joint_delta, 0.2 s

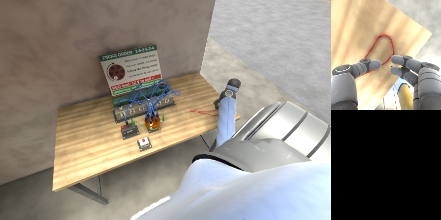R joints 3 16 52 96 19 -111 99, 403 -829 38, -1 -1 -100, -99 -17 1, 20, tips 0 -22 159, 15 21 160, -15 21 160. Torso joints 938. Base. Head -38 50. Camera 114 -57 899, 51 -40 -77, -62 -78 0

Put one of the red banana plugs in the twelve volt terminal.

R495506442517544480607501t500501500i500500500m500499500 B500500500
